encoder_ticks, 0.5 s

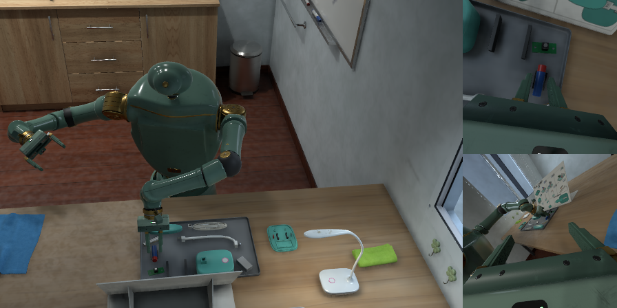R joints -17 50 57 108 -64 94 -72, 405 -424 193, 52 85 -7, 77 -50 -40, 110. L joints 115 9 -109 85 -139 88 73, 655 35 34, 49 12 -86, 27 -96 1, 31. Torso joints 147. Base. Camera 1839 398 1494, -77 -7 -63, -13 99 5
1856,2621,2699,3278,1315,3113,1230,110,3358,2156,804,3017,464,3046,2876,31,147,0,0,2048

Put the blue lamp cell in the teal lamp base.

1857,2621,2698,3278,1315,3113,1230,110,3347,2150,800,3007,458,3040,2880,31,147,0,0,2048
